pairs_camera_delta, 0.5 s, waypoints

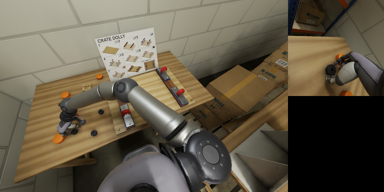R -400 198 548, 0 54 84, -75 56 -36, 25, tips 13 13 105, 13 66 105, 6 36 62, -8 34 56. Base. Head -23 57. Camera 593, 0 -54 -84

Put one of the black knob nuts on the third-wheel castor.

position x=+0 y=+5 z=+7 rotation rx=+0.3 ry=-0.4 rz=-0.4 grip=-11 thumb thumb_x=+0 thumb_y=+7 thumb_z=+0 index index_x=+0 index_y=-8 index_z=+0 middle middle_x=+0 middle_y=+0 middle_z=+0 ring ring_x=+0 ring_y=+0 ring_z=+0 | base forward=+0 left=+0 turn_left=+0.0
